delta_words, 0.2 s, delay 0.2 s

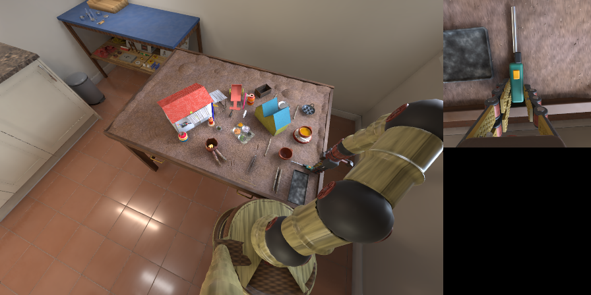R 560 906 333, -1 100 0, 41 1 91, 23. Base. Head 4 62. Camera 934, 0 88 47, 100 0 0

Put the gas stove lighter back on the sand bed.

R down 2 tipaway 0 open 12 B500500500 E500499
